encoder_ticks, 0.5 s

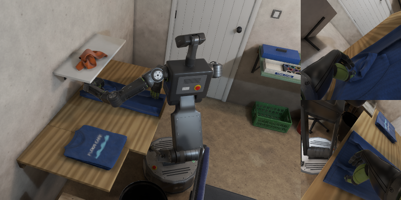R joints 60 -5 -87 101 80 -83 -46, 206 135 44, 17 -12 -98, -84 51 -21, 41, tips 15 19 125, 21 75 125, 4 75 126, -12 75 122, -28 77 109. L joints -33 62 35 71 134 -62 -87, 357 575 61, 40 -23 -89, -77 45 -46, 10, tips 15 -34 124, 21 -59 125, 4 -58 126, -12 -58 122, -27 -61 110. Torso joints 411. Base. Camera -1285 633 1327, 73 -21 -65, -22 -97 7
2736,1994,1055,3199,2959,1108,1530,41,15,19,125,21,75,125,4,75,126,-12,75,122,-28,77,109,1668,2750,2441,2856,3576,1340,1055,10,15,-34,124,21,-59,125,4,-58,126,-12,-58,122,-27,-61,110,411,0,0,2048

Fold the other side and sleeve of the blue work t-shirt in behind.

2775,2006,1064,3199,3016,1130,1524,41,15,19,125,21,75,125,4,74,126,-13,74,121,-28,77,109,1702,2789,2357,2923,3560,1447,1125,5,15,-36,124,21,-58,125,4,-58,125,-12,-58,122,-27,-61,110,412,0,0,2048
